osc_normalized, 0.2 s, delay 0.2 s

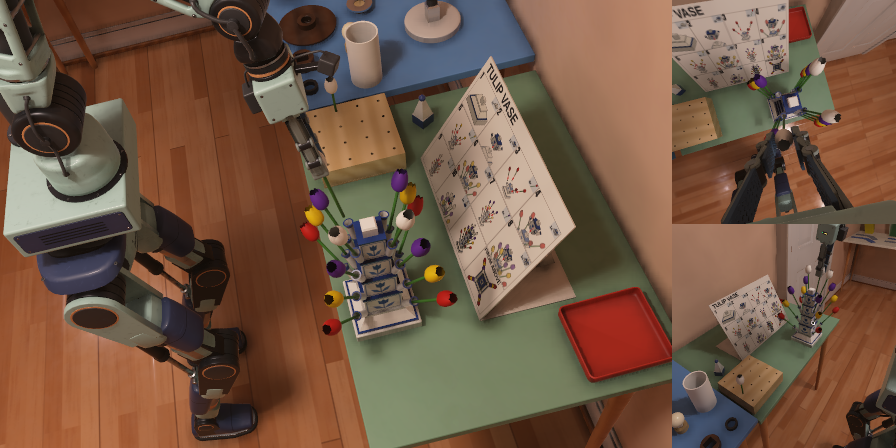R 437 -185 362, 17 -16 -97, -1 -99 16, 27. Base. Camera 437 -905 1212, 1 57 -82, 97 -20 -13

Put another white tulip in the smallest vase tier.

[0.009, -0.003, -0.037, 0.000, 0.000, 0.000, 0.68, 0.000, 0.000, 0.000]
